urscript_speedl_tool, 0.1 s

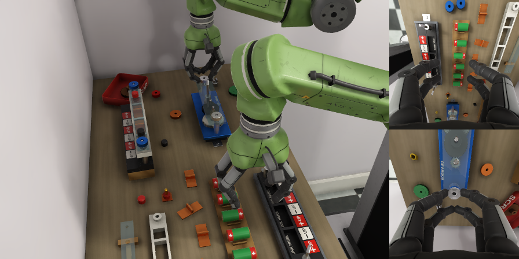R 4 594 912, 0 100 0, -97 0 -23, 19, tips 18 -17 146, 18 18 146, -18 6 142, -18 -6 142. L 86 533 441, 0 100 0, -99 0 -17, 55, tips 18 36 146, 18 -36 146, -18 -36 147, -18 36 146. Base. Camera 683, -2 66 75, 100 3 0

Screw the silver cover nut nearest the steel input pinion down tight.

speedl(in_tool([0.010, -0.040, 0.001, 0.00, -0.01, 1.79]), a=5) # right
rq_move(246) # right
set_thumb([0.000, 0.000, 0.000]) # right
set_index([0.000, 0.000, 0.000]) # right
set_middle([0.000, 0.000, 0.000]) # right
set_ring([0.000, 0.000, 0.000]) # right
speedl(in_tool([0.000, 0.000, 0.000, 0.00, 0.00, 0.00]), a=5) # left
rq_move(142) # left
set_thumb([0.000, 0.000, 0.000]) # left
set_index([0.000, 0.000, 0.000]) # left
set_middle([0.000, 0.000, 0.000]) # left
set_ring([0.000, 0.000, 0.000]) # left
set_base([0.000, 0.000, 0.00])
